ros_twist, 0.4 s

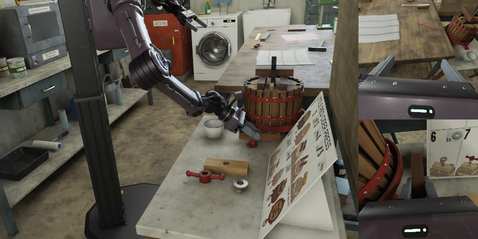R 484 -360 82, 72 -37 -59, -46 -89 0, 27. L 483 371 378, 63 -53 -57, -64 -76 0, 110. Base. Camera 26 -1342 624, 16 90 -40, 98 -21 -7

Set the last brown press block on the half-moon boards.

right_twist: {linear: {x: 0.005, y: -0.003, z: 0.227}, angular: {x: 0.00, y: 0.01, z: 0.02}}
right_gripper: {position: 0.015}
left_twist: {linear: {x: 0.000, y: 0.000, z: 0.000}, angular: {x: 0.00, y: 0.00, z: 0.00}}
left_gripper: {position: 0.110}
cmd_vel: {linear: {x: 0.000, y: 0.000}, angular: {z: 0.000}}
